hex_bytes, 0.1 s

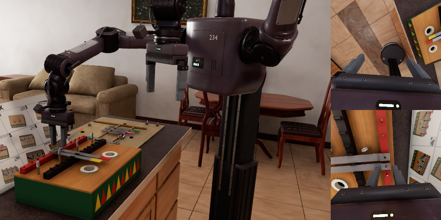R -373 400 1056, 0 100 -1, -95 1 32, 34. L 5 137 764, 0 100 0, -63 0 78, 110. Base. Camera 548, 1 24 97, 100 -5 0

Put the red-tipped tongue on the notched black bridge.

7117ED76A8027FC81BB1B8017FA801800800800000800800800
